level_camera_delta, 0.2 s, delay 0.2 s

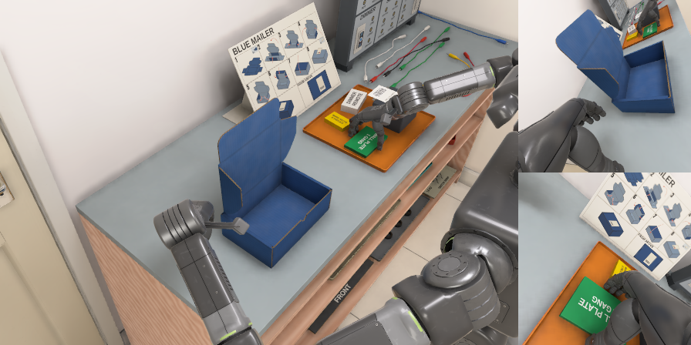R 332 933 1116, 0 100 0, -75 0 67, 85, tips 15 -3 124, 21 98 125, 4 96 125, -13 99 122, -28 96 107. L -114 809 632, 0 100 7, -3 7 -100, 85, tips 15 4 125, 21 -97 126, 4 -97 125, -13 -97 122, -27 -96 107. Base. Camera 952, 0 69 72, 100 0 0

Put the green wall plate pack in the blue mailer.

R500500500500500500476t499504500i500491500m500496501r500493500l500489503 L500500500500500500501t500500500i500499500m500500500r500500500l500498500
